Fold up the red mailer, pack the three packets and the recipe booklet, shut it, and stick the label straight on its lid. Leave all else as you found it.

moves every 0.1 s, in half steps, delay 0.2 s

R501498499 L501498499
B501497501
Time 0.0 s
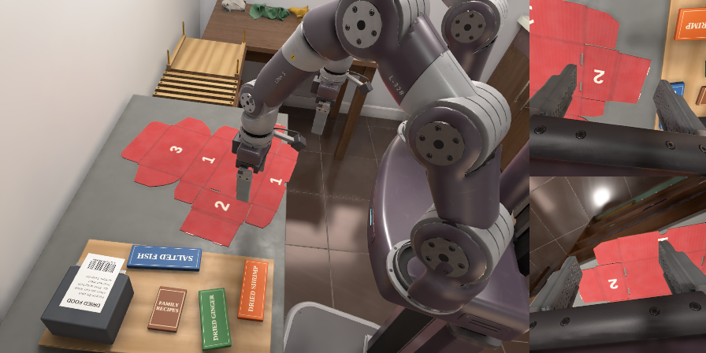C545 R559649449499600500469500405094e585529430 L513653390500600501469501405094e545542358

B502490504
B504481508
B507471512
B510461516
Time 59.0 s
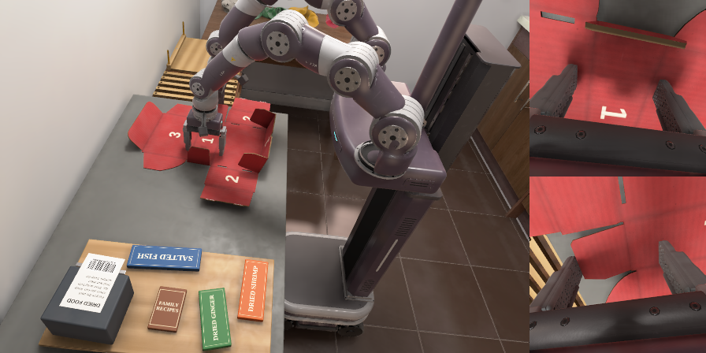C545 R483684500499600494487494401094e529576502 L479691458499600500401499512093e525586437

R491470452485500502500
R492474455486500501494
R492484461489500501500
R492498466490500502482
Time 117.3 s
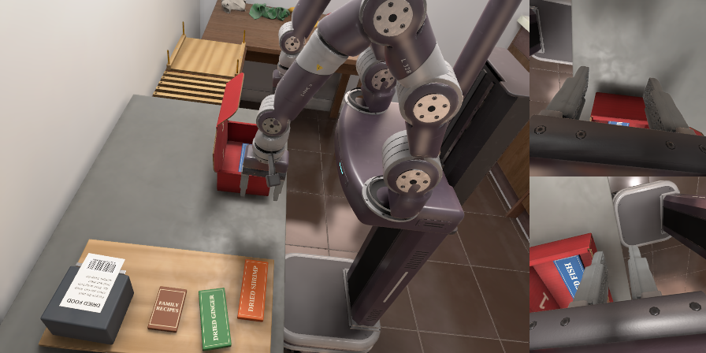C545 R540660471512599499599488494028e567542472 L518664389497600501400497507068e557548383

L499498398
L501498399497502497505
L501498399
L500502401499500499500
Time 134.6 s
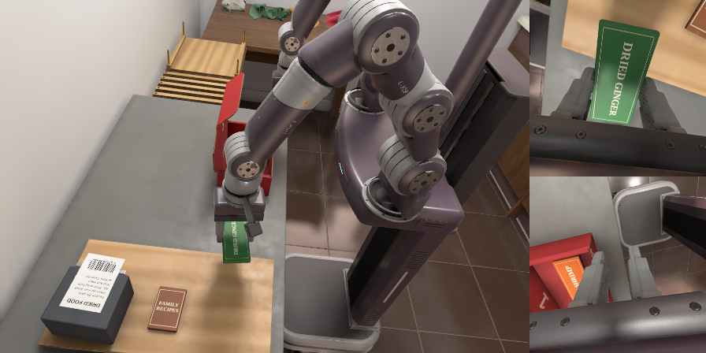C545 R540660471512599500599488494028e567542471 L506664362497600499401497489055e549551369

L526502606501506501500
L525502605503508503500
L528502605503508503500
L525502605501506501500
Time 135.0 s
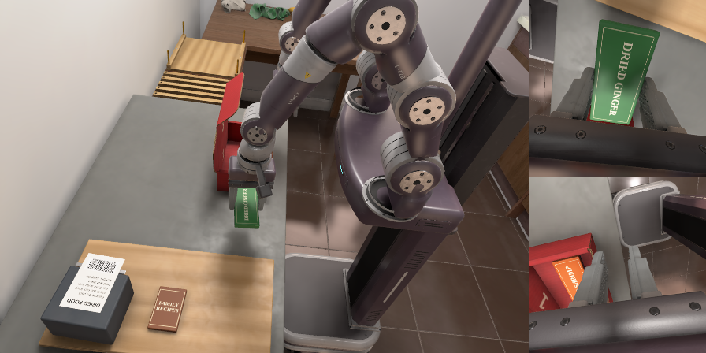C545 R540660471512599500599488494028e567542471 L511664385496600499400496493055e552549380

L523502606501506501500
L519502608503508503500
L514502608503508503500
L511502608501506501500
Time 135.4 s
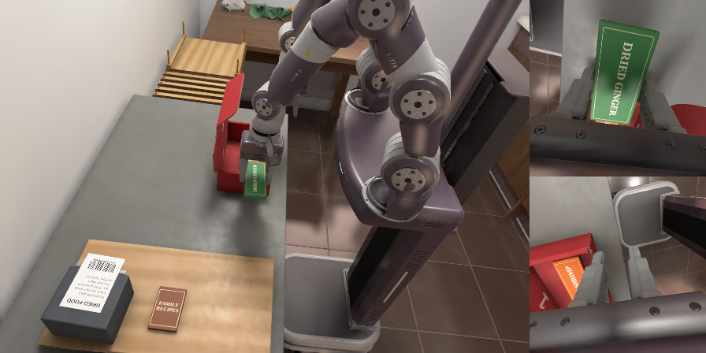C545 R540660471512599500599488494028e567542471 L516665408494600499400494499055e555549392

L509502607501506501500
L509502607503506503500
L510502610504506501500
L509502601503504500500
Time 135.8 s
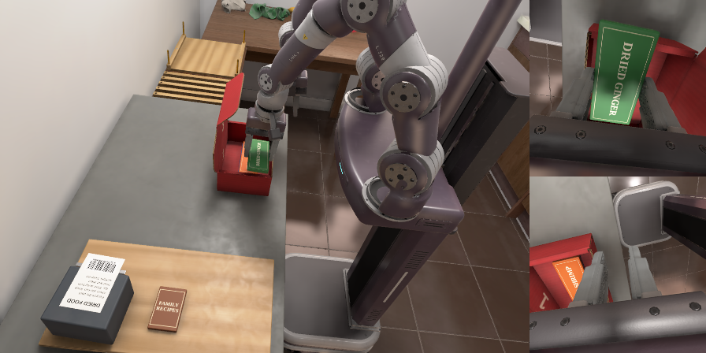C545 R540660471512599500599488494028e567542471 L518665431493600499400493503055e556552404

L507502565
hold
hold
hold
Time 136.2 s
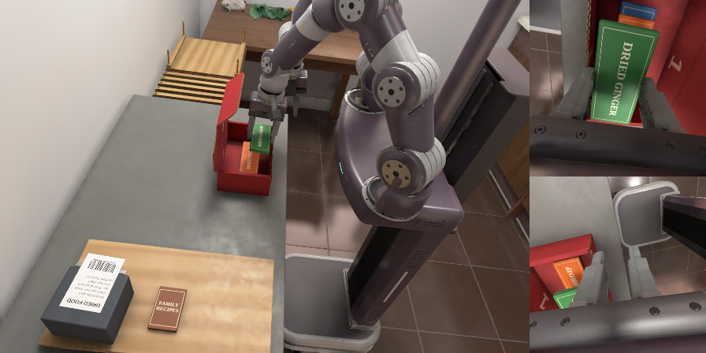C545 R540660471512599499599488494028e567542471 L520666448493600499400493506055e556556414

hold
hold
hold
hold
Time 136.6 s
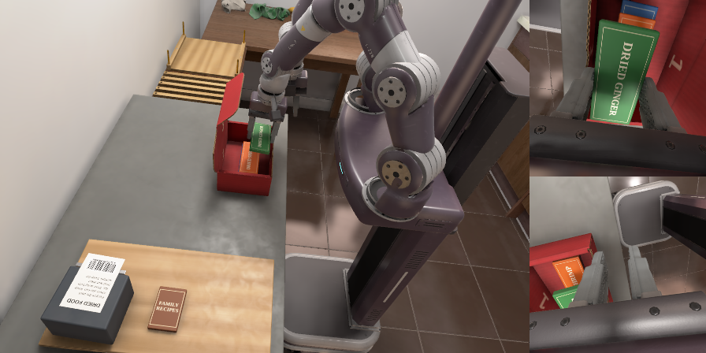C545 R540660471512599500599488494028e567542472 L520666448493600500400493506055e556556414

hold
L484526500
L469554499
L473572500
L487574499
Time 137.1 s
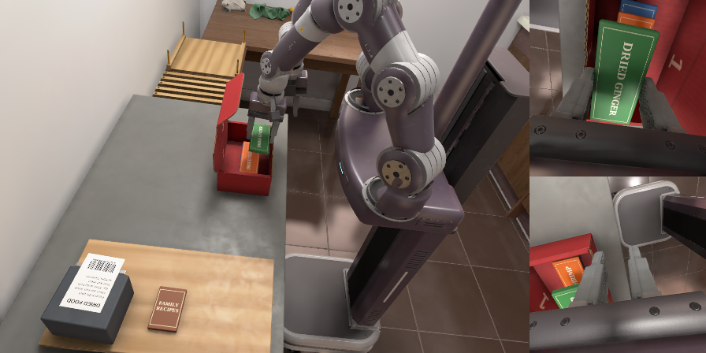C545 R540660471512599500599488494028e567542472 L518668448493600500400493506055e555558415

L496554499
L501530499
L501516499
L500510500
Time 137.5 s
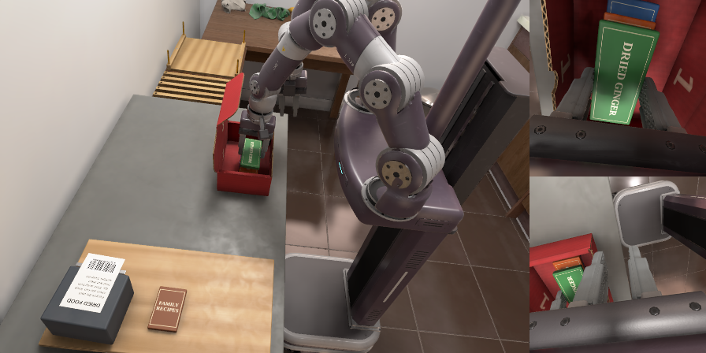C545 R540660471512599500599488494028e567542472 L514682448493600500400493506055e547568420

L500508500
hold
hold
hold
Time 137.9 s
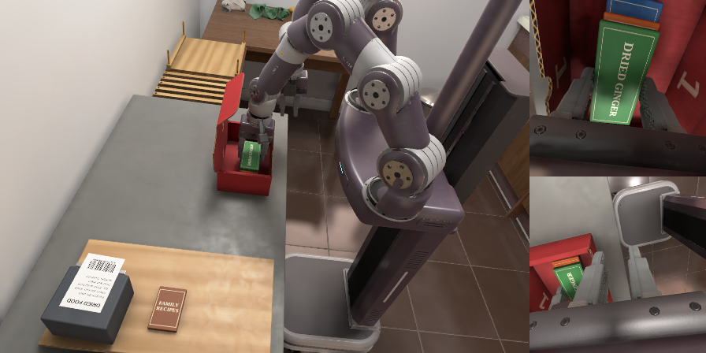C545 R540660471512599500599488494028e567542472 L514685448493600500400493506056e546570421

L501500499501500501511
L501498499
L503496497
L503486497
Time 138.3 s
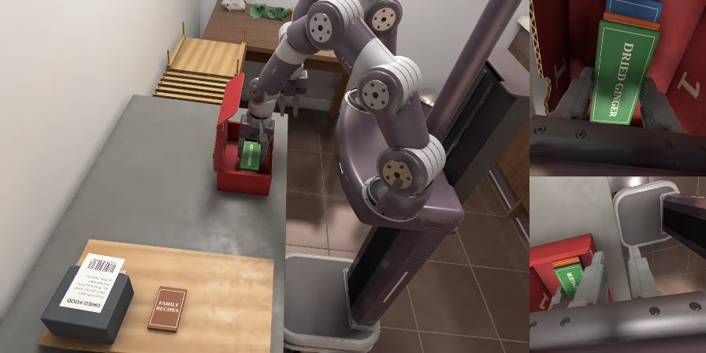C545 R540660471512599500599488494028e567542472 L514685448493600500400493506066e546570421

L505454497
L510422498
L524414497
L536422489
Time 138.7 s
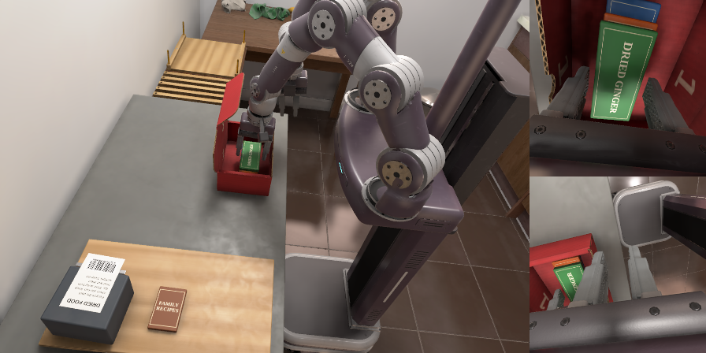C545 R540660471512599499599488494028e567542472 L514681448492600501400492505067e548567419

L524452455499500499500
L505482416
L495496397499500499500
L495496394
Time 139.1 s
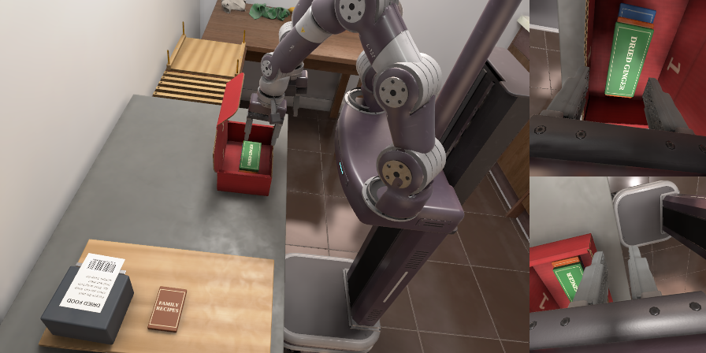C545 R540660471512599499599488494028e567542472 L519666444492600501400492506067e556556412

L494496396497502500500
L494496396
L490496397
L480496399
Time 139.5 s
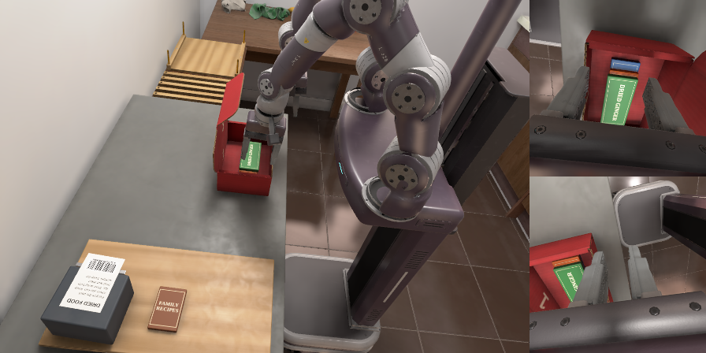C545 R540660471512599499599488494028e567542472 L518665422492600501400492506067e556551400

L467498401496500499500
L457496406496500499503
L452496409
L452498409497500500503
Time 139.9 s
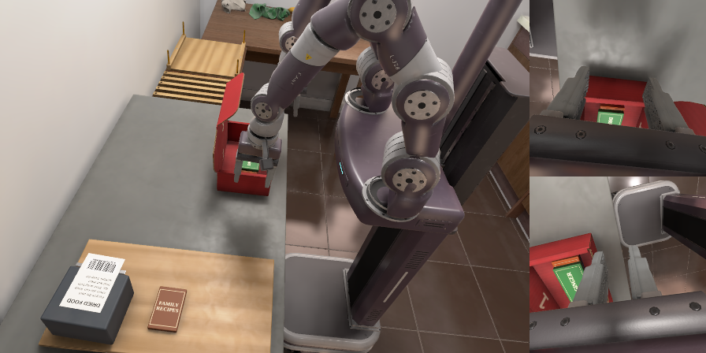C545 R540660471512599499599488494028e567542472 L513665401493600500400493507067e554550389

L450496408
L450496408497500500503
L450496408
L450496408
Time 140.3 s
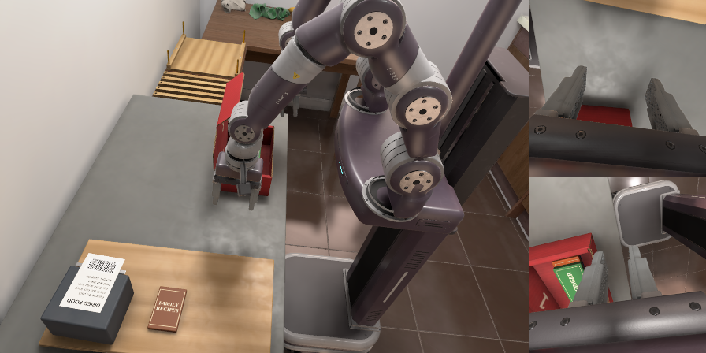C545 R540660471512599499599488494028e567542472 L502664381494600499400494507073e549552380

L449498410
L449498410496502502505
L450496408
L450496408497500500503
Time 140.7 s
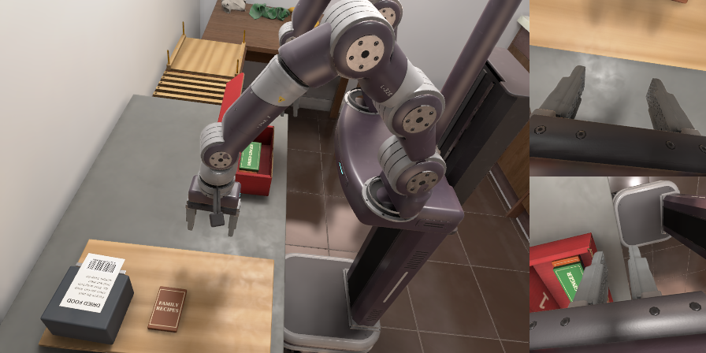C545 R540660471512599500599488494028e567542472 L491664362494600499400494507076e542556370

L450496408
L452504412
L459530426
L470552444
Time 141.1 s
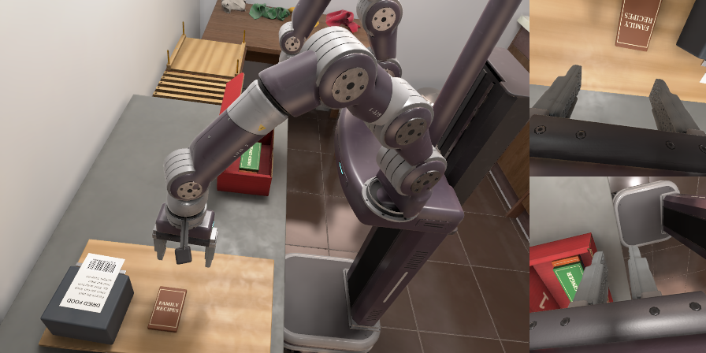C545 R540660471512599500599488494028e567542472 L480663342495600498400495508084e536563360

L484540470
hold
hold
hold
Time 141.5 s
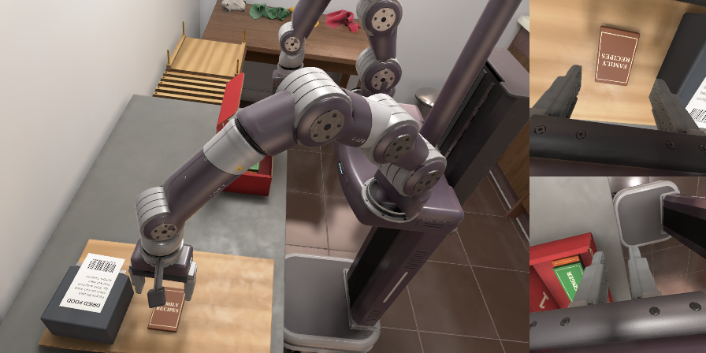C545 R540660470512599500599488494028e567542472 L474671330495600498400495508084e530574353

hold
hold
hold
hold
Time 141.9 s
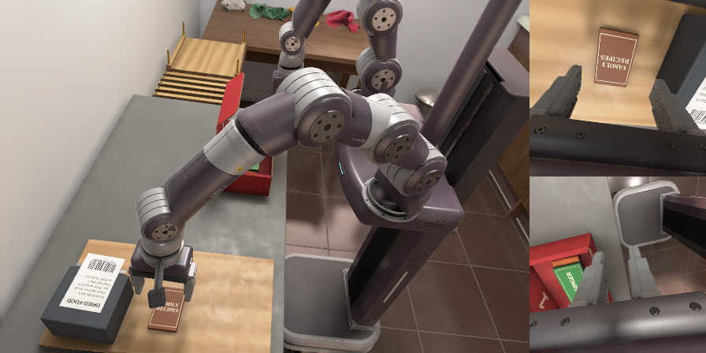C545 R540660471512599500599488494028e567542472 L474671330494600497400494508084e530574353

hold
L501526501503500497500
L503554500505500491500
L504566498504500490500
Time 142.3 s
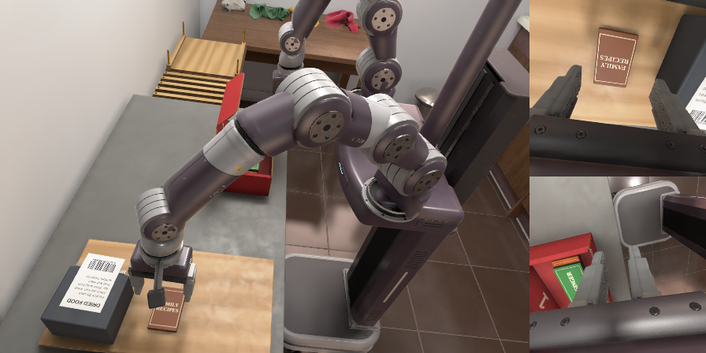C545 R540660470512599500599488494028e567542472 L473672330494600497400494508084e530574353

L503562497502500494500
L503544500
L504524501500500500497
L503512503
